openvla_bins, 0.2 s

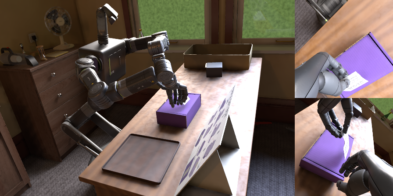R 127 25 1117, 9 91 41, 54 -39 75, 16, tips 15 31 124, 21 63 125, 4 62 125, -13 63 122, -27 65 109. L 132 -58 1233, 72 70 -3, 53 -57 -63, 0, tips 15 -40 123, 21 -50 125, 4 -51 123, -12 -48 122, -28 -50 109. Base. Camera 1446, -12 -89 -43

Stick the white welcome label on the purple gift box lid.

128 128 128 128 128 128 42 128 128 128 128 128 128 128 128 128 128 128 128 128 128 128 128 128 128 128 128 128 0 128 128 128 128 128 128 128 128 128 128 128 128 128 128 128 128 128 128
